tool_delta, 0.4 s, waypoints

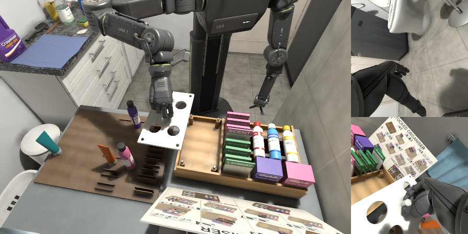R -41 449 381, 0 100 0, 4 0 -100, 13, tips 13 25 105, 20 50 105, 5 52 105, -8 34 52, -18 33 48. L 530 1036 923, -25 87 42, -88 -3 -47, 81, tips 13 10 103, 18 -89 104, 3 -90 105, -11 -90 102, -24 -88 86. Base. Camera 1428, -3 78 63, 100 4 0

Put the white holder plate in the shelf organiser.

R597519544501499498487t500503499i500498500m500499499r500500500l500500500 L500500500t500500500 B500500500
